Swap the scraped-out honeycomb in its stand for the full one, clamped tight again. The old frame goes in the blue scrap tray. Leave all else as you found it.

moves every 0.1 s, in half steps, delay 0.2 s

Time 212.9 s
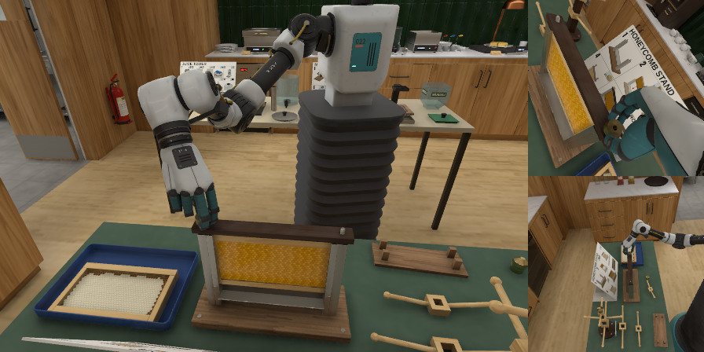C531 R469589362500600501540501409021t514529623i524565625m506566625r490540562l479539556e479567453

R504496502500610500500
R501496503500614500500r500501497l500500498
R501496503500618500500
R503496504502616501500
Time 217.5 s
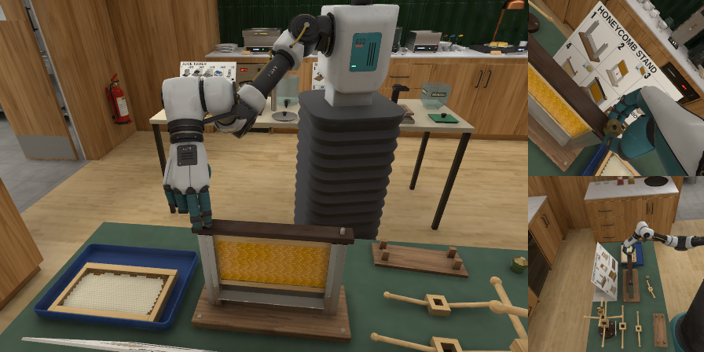C531 R469589362500600500506500400023t515529624i524566625m506567625r490541561l479540556e480574457

R502496501502618501500i498491498r500501497l500501498
R502496501502616501500l500501498
R502496501502614501500
R501496503502612501500r500501498l500501498
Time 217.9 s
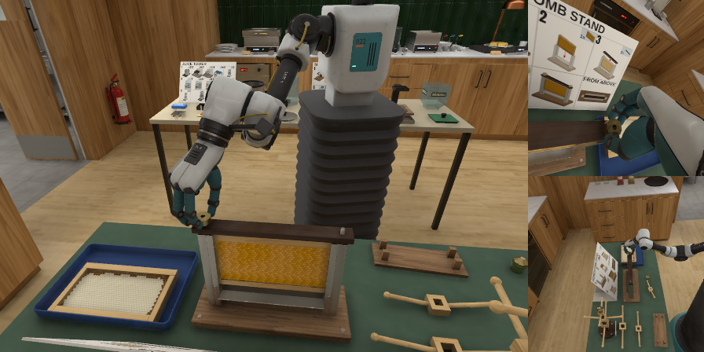C531 R469589362501600499430500428021t515530624i524566625m506566625r490541559l479540553e499580449

R503496504502604501500t502517495i499493498m500492497r500501499l500501499
R503494504502570501500t501507498i500497499m500497499
R503494504502526501500t500499500i500501500m500501500r500499501l500499501
R502496505502470501500t500497500i500503500m500503500l500499501
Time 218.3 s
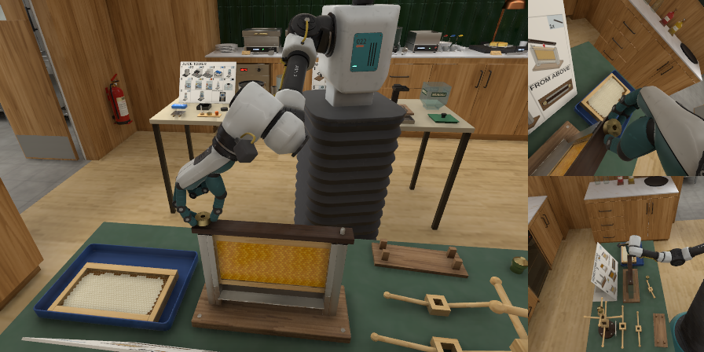C531 R469589361501600499400501491022t515529624i524566625m506566625r490542556l478541551e513570435

R502496505500426500500t500496500i500505500m500505500
R502496505500400500500t500492500i500507500m500507500r500500503l500500502
R501496503500390500500i500505500m500504500r500499504l501498503
R502496501500384500500t500496500l501499505
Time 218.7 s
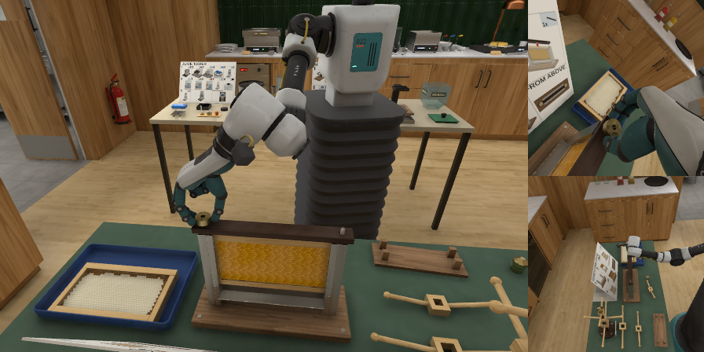C531 R469589362500600500401500488028t516526624i524569625m506569625r490541557l478541552e512573437

R502496501498384499500r500500505
R504496502498382499500l500500503
R504496502499384497500t500501500r500500504l500500503
R504494502499388497500t500505500i500496500m501496500
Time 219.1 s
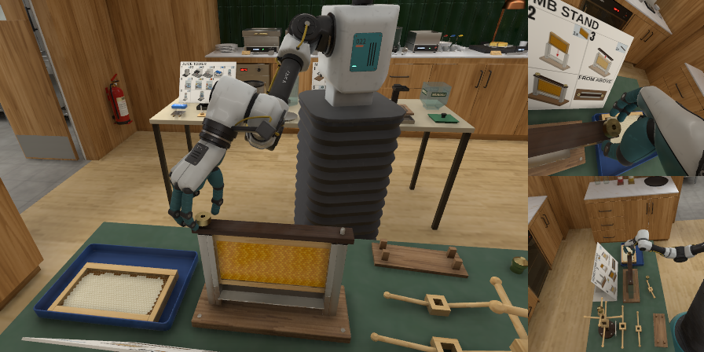C531 R469589362499600501441500419039t515520624i524574625m506573625r490540562l479539557e496580450

R502494501499394497500
R502494501499400497500t500511500i499489500m500489500
R502494501499404497500t500501500i499500500m499500500
R502494501499408497500t500506499i499498500m500498499r500500499l500500499
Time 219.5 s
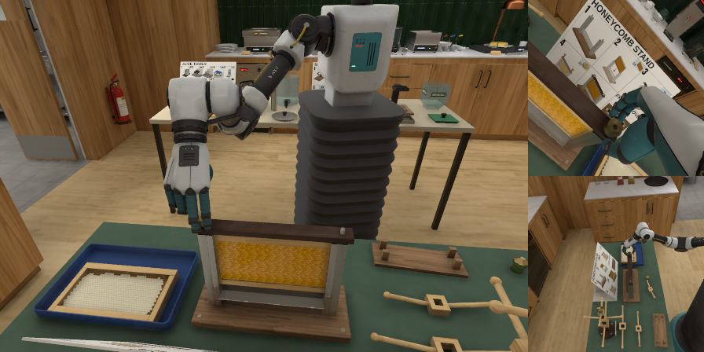C531 R469589362499600501517501402032t515523624i524571625m507570625r490540566l478539560e480573456

R504494502499434497500t500513496i499496498m500495497r500500497l501500497
Rt501520494i499491498m500491497
R503494504500522500500r500500497l501501497
R503494504499564502500t501520494i499491498m500491498r500500497l501500498
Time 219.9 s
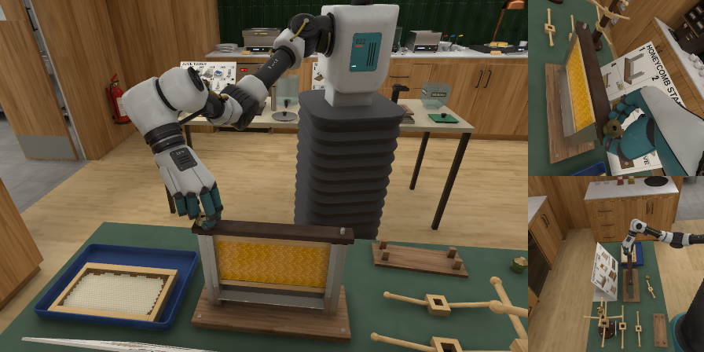C531 R469589362500600501571501430024t516527624i523567625m506567624r490540565l479539558e481562446

R503494504499590502500t501518494i499492498l500500498
R504496502498598499500t501514496i499493499m500493498r500500497l500500498
R504496502498600499500t501516495i499492498m500491497l500500498
R504496502500606500500t501518494i499491497m499490496r499500497l500501498
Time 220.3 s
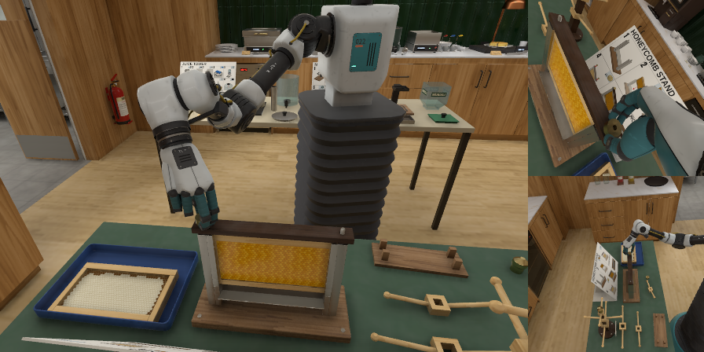C531 R469589362499600501542501409022t516529624i523566625m506567625r491540561l479540555e478569454

R504496502500614500500t502520493r499501498l500501498
R504496502502618501500
R504496502502616501500r500501499l500501498
R502496501502616501500
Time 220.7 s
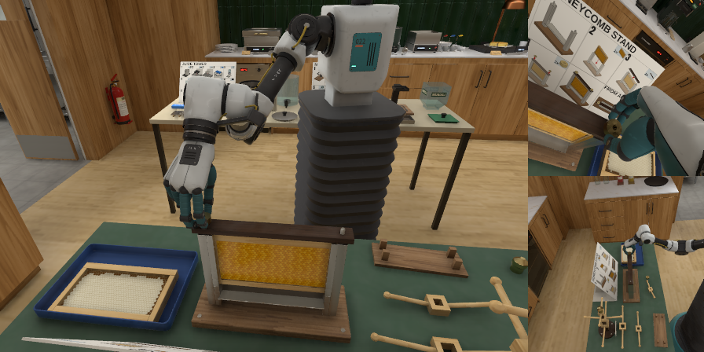C531 R469589362501600500478500403022t516529624i524566625m506566625r490540558l479540553e488579455

R501496503502616501500t501519494r500501499
R501496503504612502500
R503494504504606502500t501518494i499492498m500492497r500502499
R503494504501572503500t500513496i499495499m501494498
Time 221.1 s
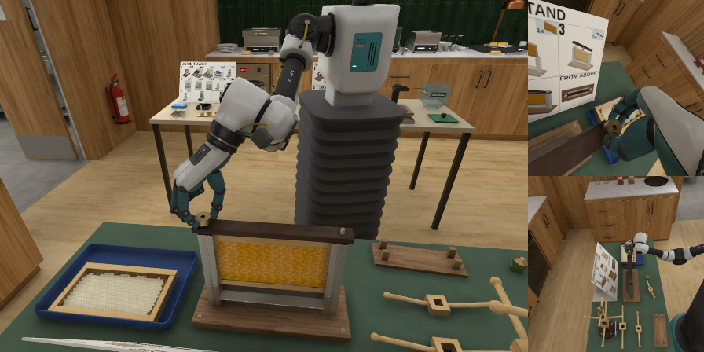C531 R469589362501600499408501461022t516529624i524566625m505566624r490541557l478541551e507577442

R503494504499530502500
R502494505500506500500i499494499
hold
Rt500515495i499493498m499492497
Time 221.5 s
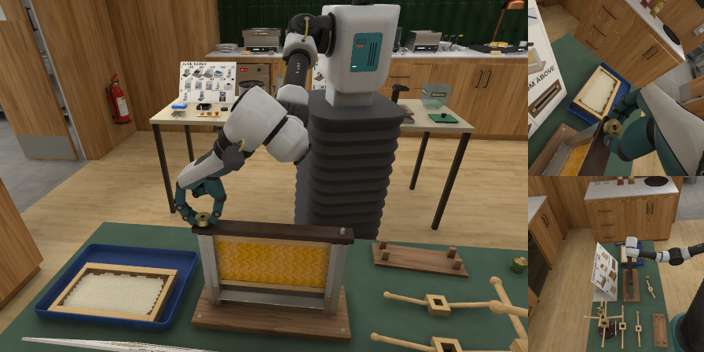C531 R469589361500600500401500512023t516529624i524566625m506566624r490543556l478542551e514567433

Rt500514496m499493498
R503494504500500500500t500506499i500497499m500497499
Rt500499500i500501500m501501500
R503496504500470500500t500497500i500503500m501503500
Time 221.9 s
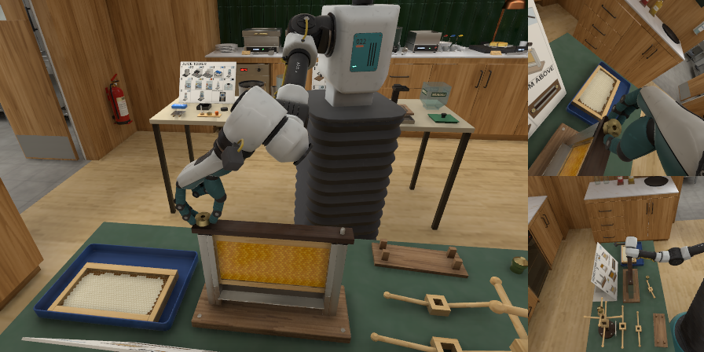C531 R469589361500600500401500512022t516529624i524566625m506566625r490543556l478542551e514567433

R503496504500430500500t500496500i500505500m500505500
R500498504500402500500t499493500i500506500m500506500r500500503l500499503
R500496504500390500500r500499504
R501496503500384500500r500498507l501498506
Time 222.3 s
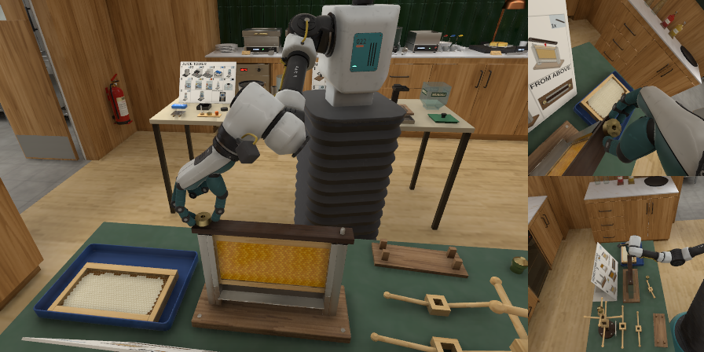C531 R469589362500600500402500481030t516525624i524570625m507570625r490543556l478542551e512572437

R502496501498382499500l500499503
R504496502499384497500r499500503
R504496502499384497500r500500502l500500502
R504494502499386497500t500504500i500496500m500496500r500499503l501500504
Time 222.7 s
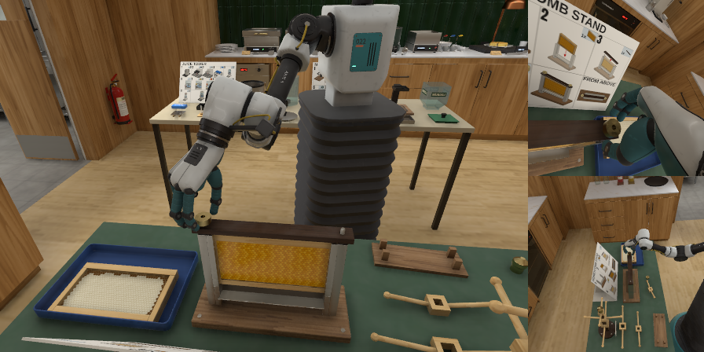C531 R469589362499600500439500420039t515520624i524574625m507574625r490541563l479539556e497580450

R501494503499392497500
R502494501499400497500t500511500i500489500m500489500
R502496501499404497500t500502500i500497500m500498500
R502496501499408497500t500505499i499498499m499498499r500500499l500500499
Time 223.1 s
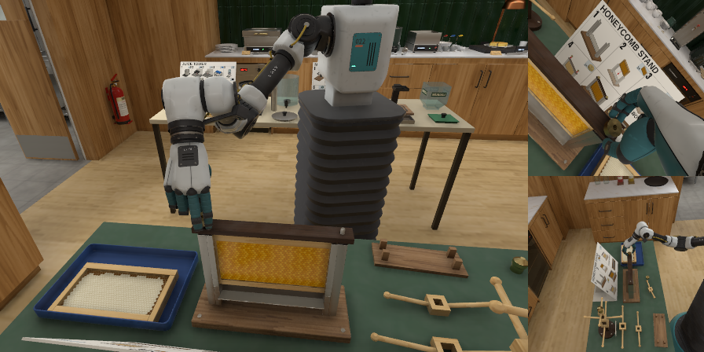C531 R469589362499600501525501403032t515524624i524570625m507570625r490540566l479539560e480573456

R504494502499432497500t501511497i499496499m499496498r500500497l500500497
R505494503498468499500t501519494i499492498m499491497
R503494504499516502500r500500497l501500497
R503494504499562502500t500521494i499491498m500491497r500500497l501501498
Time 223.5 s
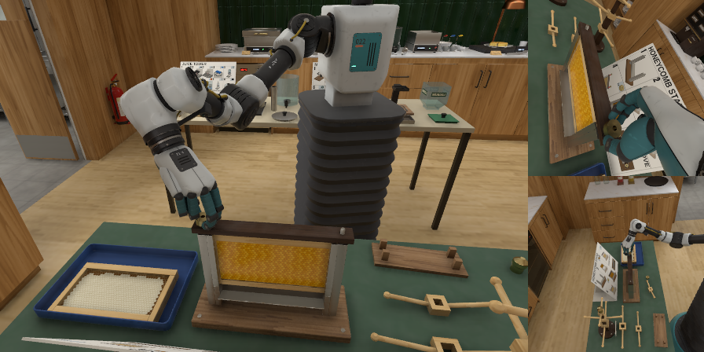C531 R469589362500600500572500431024t516527624i523566625m506566624r490540564l479540558e481562447

R503494504500588500500t501519494r500500497l501501498
R503496504498596499500t501514497i499494499m500493498r500500497l500500498
R504496502500600500500t502516495i499493498m500491497r500500497l500500498
R504496502500606500500t503518494i498491497m500490496l500500498
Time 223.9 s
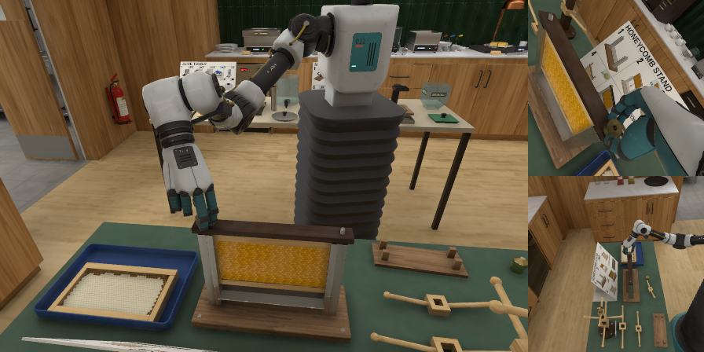C531 R469589362500600501544501410022t515529624i524565625m506567625r490540561l479540555e478569454

R504496502500612500500t503520494m500489496r500501498l500501498
R504496502499616502500l500501498
R501496503502616501500r500501499
R501496503502616501500
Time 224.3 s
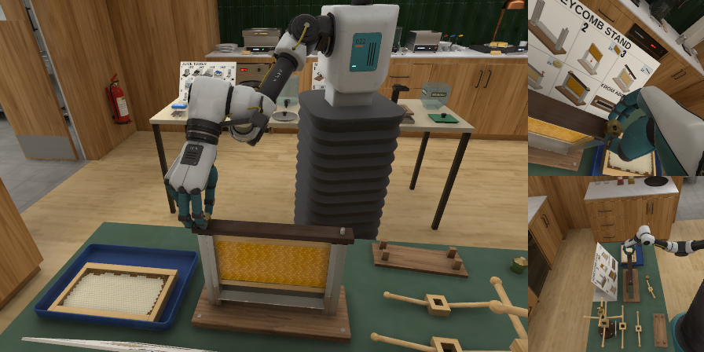C531 R469589362501600499460500408022t515529624i524565625m506567625r490540558l479541552e488578455

R503496504502618501500r499501499l500501499
R503496504502614501500t502517495i499492498m500491497
R503496504502606501500
R503494504502576501500t501508498i499496499m500496499
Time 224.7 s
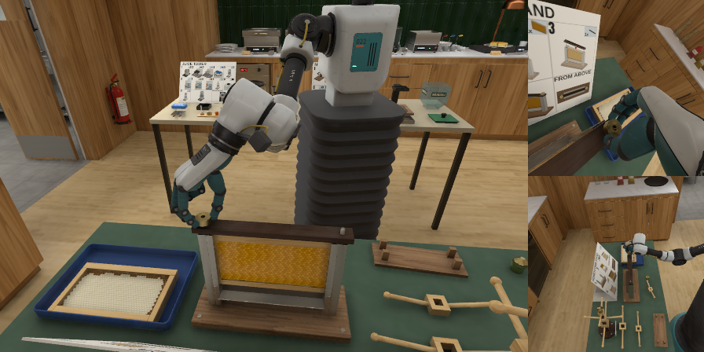C531 R469589361501600499405500468022t516529624i523566625m506566625r490541557l478542551e507577442

R503494504502534501500t499500500i500501500m500501500r501499501l500499500
R502496505502482501500t500498500i500503500m500502500
R502496505500434500500t500496500i500504500m500504500
R502496505500404500500t499492500i500507500m500507500r500500502l501499502
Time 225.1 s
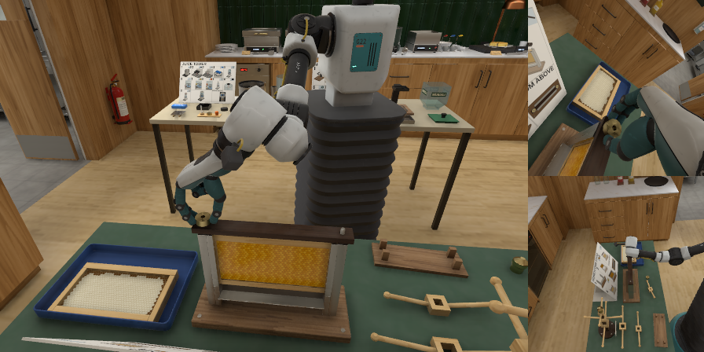C531 R469589361500600500401500511025t516527624i524567625m507568625r490541557l478542551e514567433

R501496503500390500500m500505500r499501504l501498505
R502496501500386500500i500503500r499500505
R502496501498384499500t500499500
R504496502498382499500l500500502
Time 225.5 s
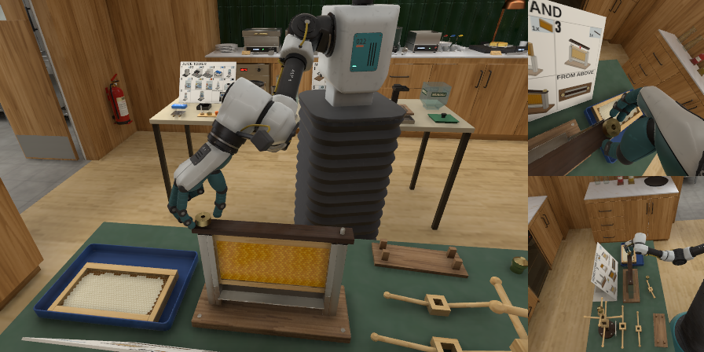C531 R469589362500600501416500446039t515520624i524574625m507574625r490541560l479540554e506578443

R503496504498382499500r500500502l500500502
R503494504499384497500t500505500i500496500m500495500r500500504l500500503
R502494501499392497500r500500503
R502494501499398497500t500511500i500489500m500489500
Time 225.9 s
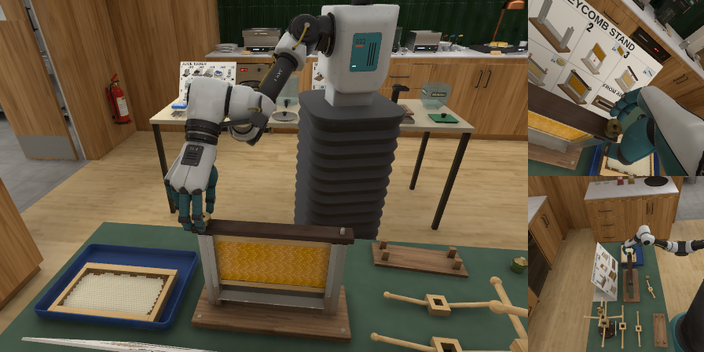C531 R469589362499600501485500401039t515520624i524574625m507574625r490540564l478539557e487578455

R502494501499402497500t500503500i500499500m500499500
R502494501499406497500t501508498i499497499m499496498r500500498l501500499
R504494502499430497500t501515495i499494498m499493496r500500497l501500497
R505494503498464499500t501519493i499491497m500491496
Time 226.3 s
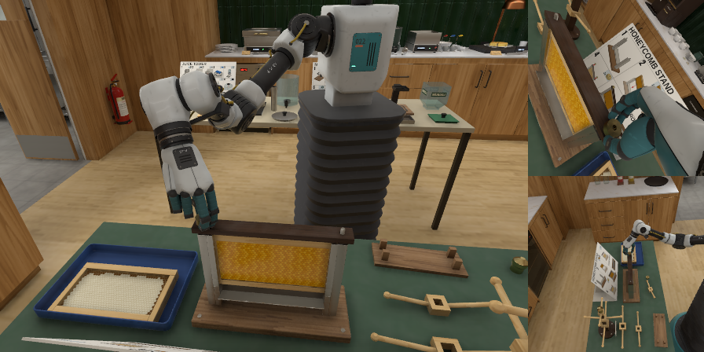C531 R469589362499600501555501416026t516527624i524568625m507568626r490540566l478539559e479568453

R503494504498512499500i499492498m500493498r500500497l501500497
R504494502500558500500t500520494i499491498m500491498r500500497
R503494504500586500500l501501498
R505494503500596500500t500519494m500491497r500500497l500500498
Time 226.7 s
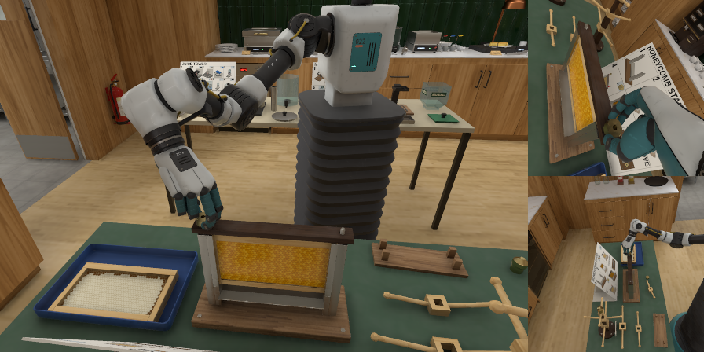C531 R469589362500600500565500424022t516529623i524566625m506566624r490540562l479539556e480563447

R504494502500598500500l500500498
R504496500499606502500
R504496502499614502500m500490496r500501498l500501498
R502494501500616500500
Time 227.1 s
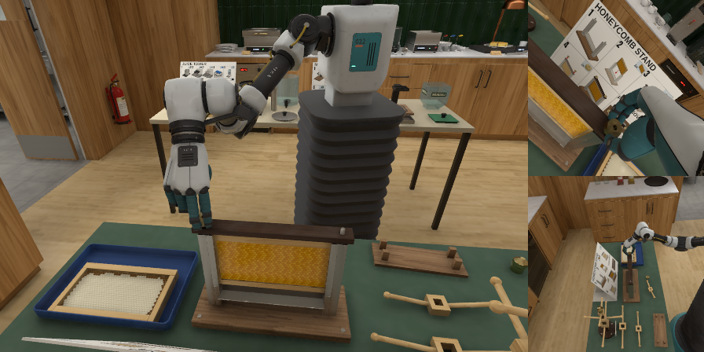C531 R469589362500600500502500400022t515529624i524566625m506567625r490540559l479540553e480573457

R502496501502616501500
R502496501502618501500r500501498l500501499
R501494503502616501500
R501494503502614501500
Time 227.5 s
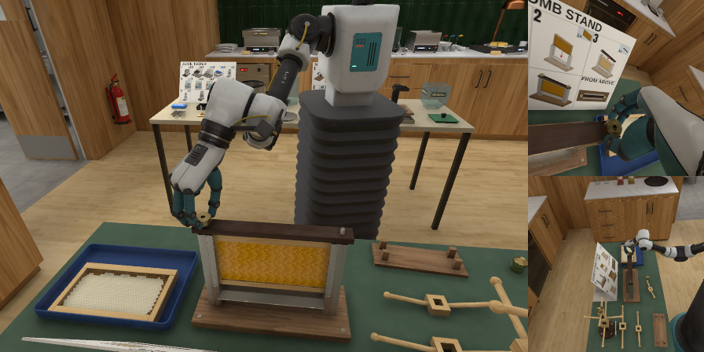C531 R469589362501600499428500431022t515529624i524566625m506566625r490541557l479541552e497580450

R503494504504610502500r499502499
R503494504504580502500
R502494505501538503500
hold
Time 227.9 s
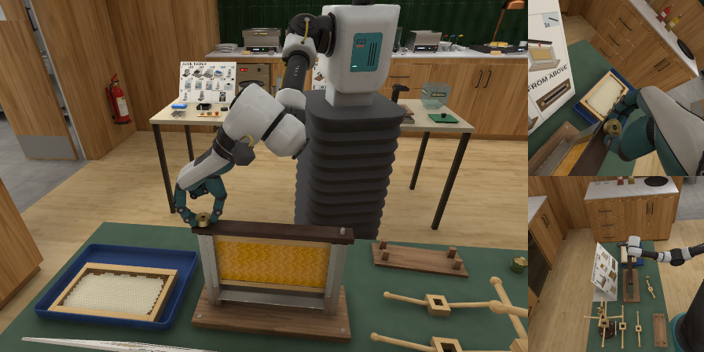C531 R469589361500600500400500503022t515529624i524566625m506566625r490543556l478541551e512571436

hold
R503496504500500500500
hold
hold
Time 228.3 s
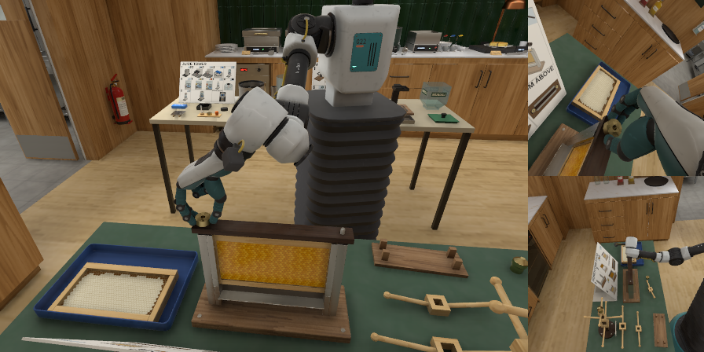C531 R469589361499600500401499512022t515529624i524566625m506566625r489543556l478541551e514567433

hold
hold
R503496504500500500500
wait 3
Rt501513496i499494498m500494498
R502494505501494498500t500503500i500499500m500499500
R502494505501460498500t500498500i500502500m500501500
R502494505501422498500t500497500i500503500m500503500
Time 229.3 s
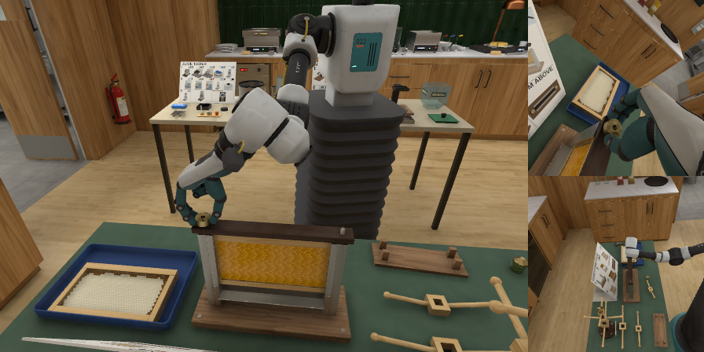C531 R469589361499600500401499513022t515529624i524566625m506566625r489543556l478541551e515567433

R502496505500398500500t499493500i500506500m500507500r500499501l500500501
R501496503500388500500t499492500i500506500m500508500r500498504l500500503
R502498501498384499500t499494500i499504500m500504500r500499503l500499503
R502496501498384499500t500498500r500499506l501498505
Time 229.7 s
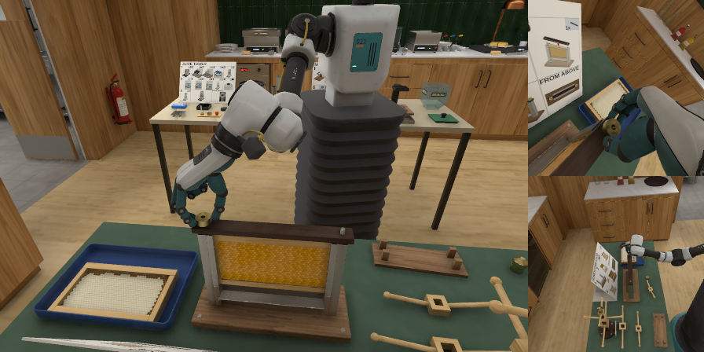C531 R469589362500600500405500468030t516525624i525570625m506570625r490543556l478541551e509576441

R504496502498382499500l501499503
R504496502501382498500t500503500i500498500m500498500r500499506l501499505
R504496502499388497500t500505500i500496500m500495500
R501494503499394497500t500500501i500501500m500500501
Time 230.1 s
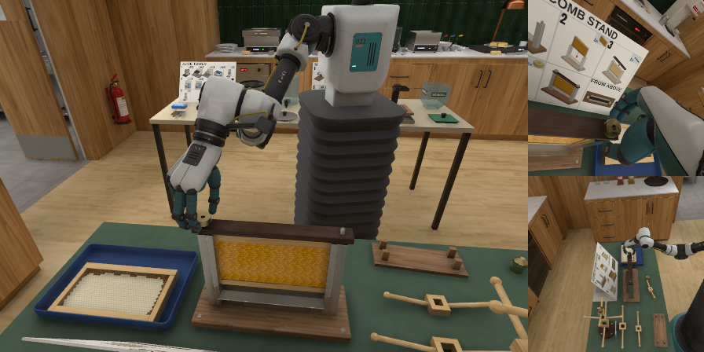C531 R469589362499600500461500408039t515520624i524574625m506574625r490541562l478540556e490579454

R501494503499400497500t500506500i500498500m500498500
R502494501499404497500t500508500i500491500m500495500
R502494501499410497500t500505500i500489500m500489500
R504494500499440497500t500504500i500495500m500495500
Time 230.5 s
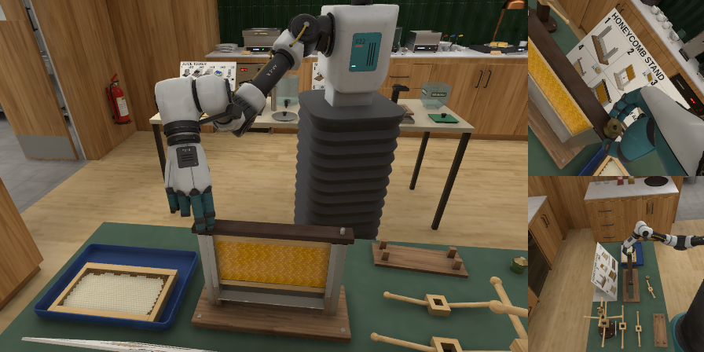C531 R469589362499600501536501407034t515523625i524572625m506572626r490541566l479539559e479570455

Rt500505499m500499499
R502496505500526500500t500516495i499496498m500498497r500500498l500500498
R502496505499568502500t501524492i499492497m499493496r500500497l501500497
R503496504499590502500t502524492i498491497m499491497
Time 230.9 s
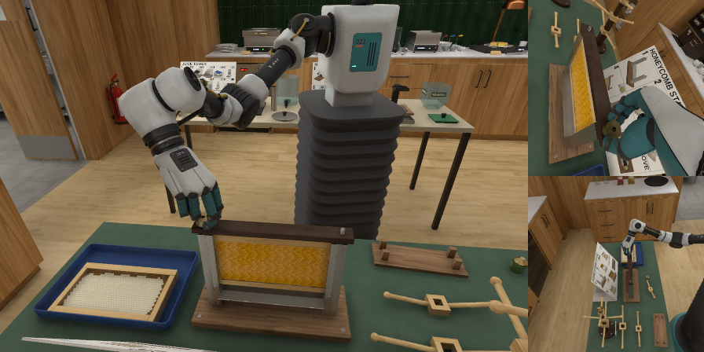C531 R469589361500600500572500431025t516526625i524565626m506566626r490541566l479539559e481561446

R504496502498596499500i498489497m499489497r500500497l501501497
R504496500498602499500t504521493m500489496r500500497
R503496499500608500500l500500498
R502496501500614500500r500501497l500500498
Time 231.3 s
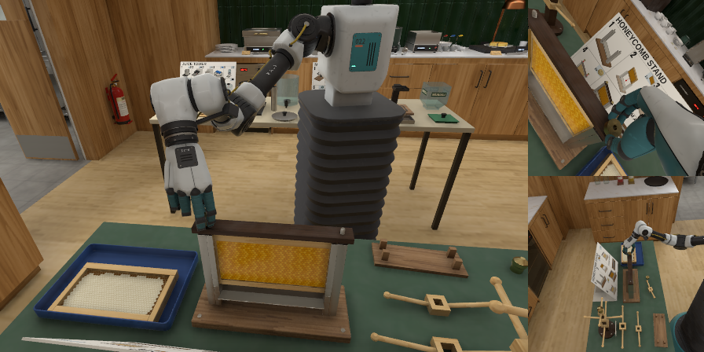C531 R469589362500600500524500403021t514530624i524566625m506567625r490540563l479539556e479572456

R502496501500616500500
R502496501502618501500r500501497l500501498
R502496501504616502500
R503496504504618502500
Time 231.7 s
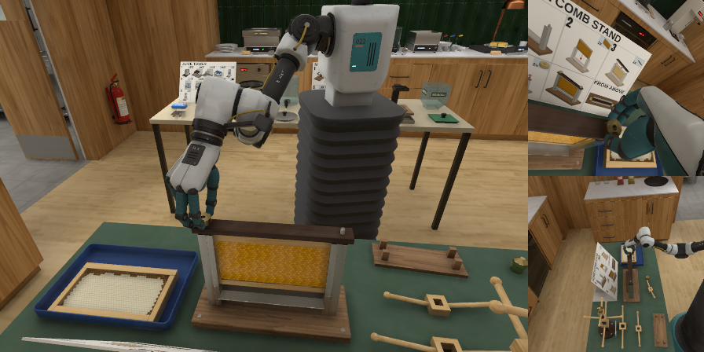C531 R469589362501600499447500415021t515529624i524565625m506566625r490541559l479540553e494580452

R503496504502612501500m500491497r500501498l500501499
R503496504502602501500t502518495i498491498m500493498r500501499
R503494504502568501500t501507498i499497499m500497499
Rt500499500i500501500m500501500r500499501l500499501
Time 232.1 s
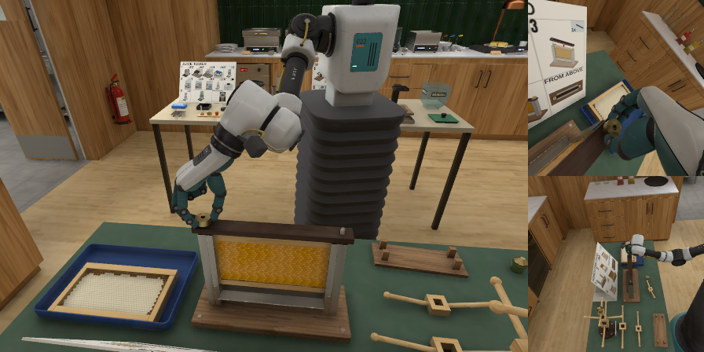C531 R469589361501600499402501482021t515529624i524565625m506566625r490542557l478541552e511574438

R502496505500472500500t500497500i500503500m500503500
R502496505500426500500t500495500i500505500m500504500
R502496505500398500500t500491500i500507500m500508500r500499504l500500502
R501496503500390500500i500505500m500504500
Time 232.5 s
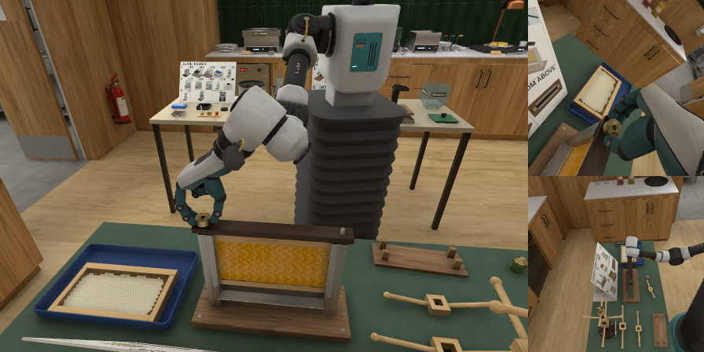C531 R469589361500600500400500504026t515527624i524568626m506568625r490541557l478541552e513569434

R502496501500386500500t500496500l501499505
R502496501498384499500r500500502
R504496502498382499500r500500502l500500503
R503496504498382499500t500502500i500498500m500499500r500500505l501499503
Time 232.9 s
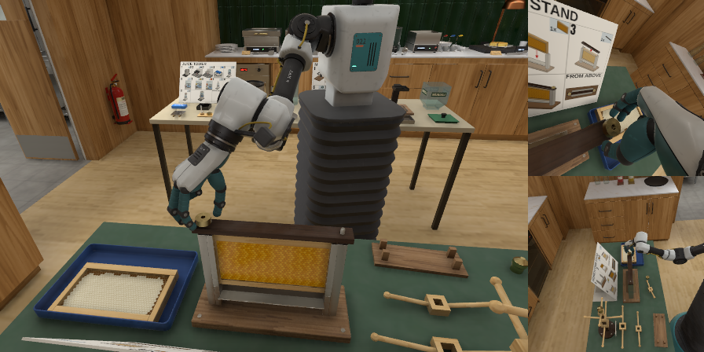C531 R469589362500600501425500434040t515519624i524574626m506574625r490540561l478540555e501580447

R504494502499388497500t500504500r500500504
R502494501499392497500t501511498i499495499m500496499r500500501l501500500
R502494501499398497500t500510500i500489500m500489500r500500501l500500501
R502494501499404497500t500502500i500498500m500498500r499500500l500501500
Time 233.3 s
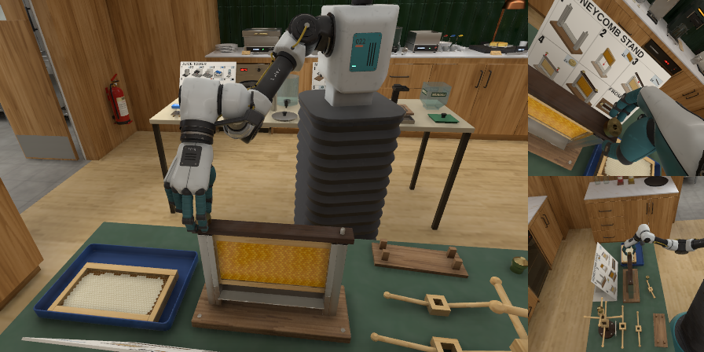C531 R469590362499600501499501400037t515521624i524573626m506573625r490540566l479539559e482575456

R502494501499408497500t500507498i500496499m500497499r500500498l500500498
R504494502499436497500t501516495i499493497m500494497r500500497
R504494502498472499500t501519494i499491497m500492497r500500497l501500497
Rt500520494i499491498m500492498r500500497l501501497
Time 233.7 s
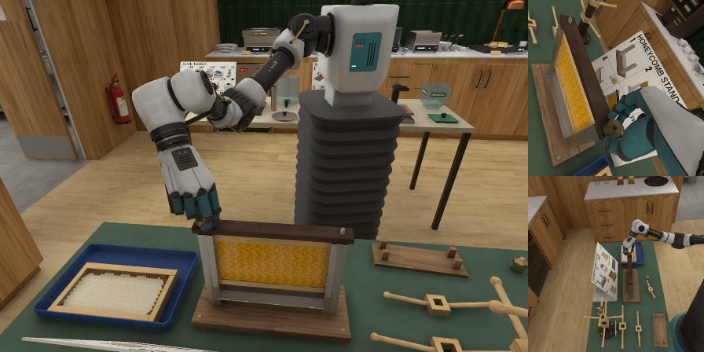C531 R469589362499600501563501423026t516527624i524568625m506568625r490540565l479539559e480564449

Rr500500497
Rt500521493i498490498m500491497r500500497l500500498
R504494502t500527490i498487496m499488495r500500497l500500498
R504494502500504500500l500500498
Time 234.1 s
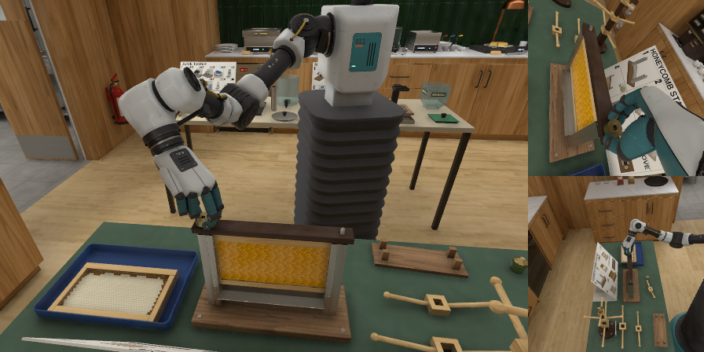C531 R469589362500600500572500431022t517529624i524565625m506567625r490540561l479540555e481562446

R502494501500526500500t500529489i498486496m500487495r500501498l500501498
R502494501500550500500i498487496r500501498l500501498
R502494501500564500500
R502496501497568501500
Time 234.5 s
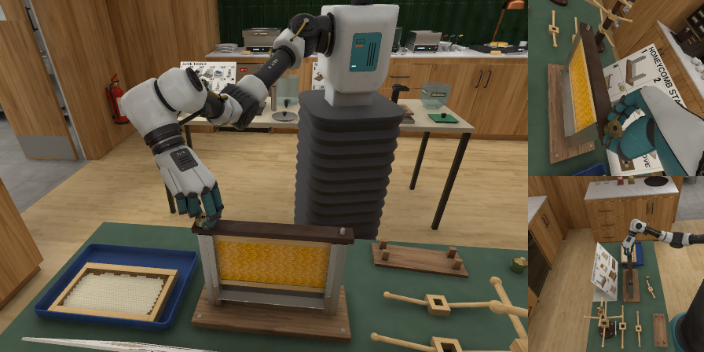C531 R469589362500600501568500426021t516529624i524564625m506566624r490540558l479540553e480563448

R502496501497570501500t503530488i498488496m499486494r500501499l500501499
R499494502500570500500
R500494500500570500500
R499496502499568502500t506529488m499485494r499502499
